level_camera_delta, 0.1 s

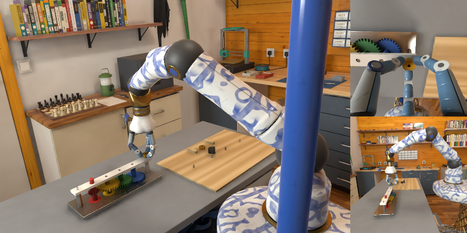R -138 478 991, -1 100 0, 97 1 25, 21, tips 0 -17 146, 16 9 146, -17 10 146. Base. Camera 573, -2 33 94, 100 7 0

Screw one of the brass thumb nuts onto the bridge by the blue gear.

R500502502500555499485t500502499i497498499m503498499 B500500500
